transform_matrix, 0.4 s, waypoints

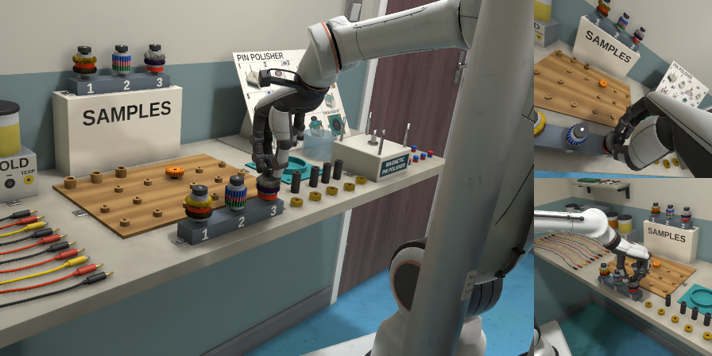R 500 24 95, -1 -1 -100, 100 -6 -1, 22, tips 21 45 177, 33 88 178, 9 87 178, -14 57 94, -30 55 85. Base. Camera -360 558 463, 80 -49 -36, -49 -87 10
matrix: 0.062 0.998 -0.011 0.500 0.998 -0.062 -0.007 0.024 -0.008 -0.011 -1.000 0.095; gripper: 0.022; thumb: 0.021 0.045 0.177; index: 0.033 0.088 0.178; middle: 0.009 0.087 0.178; ring: -0.014 0.057 0.094; little: -0.030 0.055 0.085
base: 0.000 0.000 0.000

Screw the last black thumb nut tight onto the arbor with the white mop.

matrix: 0.062 0.998 -0.011 0.500 0.998 -0.062 -0.007 0.024 -0.007 -0.011 -1.000 0.095; gripper: 0.003; thumb: 0.023 0.071 0.168; index: 0.032 0.075 0.174; middle: 0.008 0.074 0.173; ring: -0.014 0.058 0.090; little: -0.029 0.055 0.081
